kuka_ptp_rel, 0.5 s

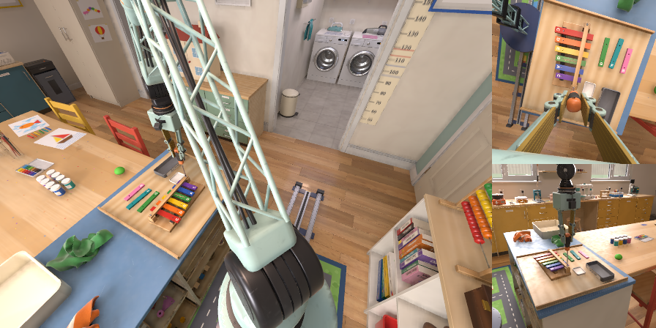R joints 32 39 109 0 32 52, 653 -381 1006, 0 0 -100, 99 11 0, 32. Torso joints 214. Camera 17 137 1648, 32 -65 -69, -90 -44 0

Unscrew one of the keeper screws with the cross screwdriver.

PTP_REL {A1 0.30, A2 -0.07, A3 0.14, A4 0.72, A5 0.01, A6 -44.16}
GRIP(0.4)
